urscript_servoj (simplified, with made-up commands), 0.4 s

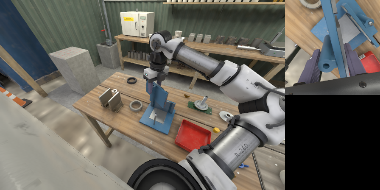R joints 37 107 -67 113 -64 102 22, 607 162 237, -2 2 -100, 87 -49 -2, 40. Torso joints 616. Base. Camera 244 39 561, 63 34 -70, 47 -88 0
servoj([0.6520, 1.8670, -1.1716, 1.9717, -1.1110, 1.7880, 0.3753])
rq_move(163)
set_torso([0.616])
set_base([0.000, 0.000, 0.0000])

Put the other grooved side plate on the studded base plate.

servoj([0.7395, 1.8697, -1.1224, 2.0446, -1.0777, 1.8067, 0.0674])
rq_move(255)
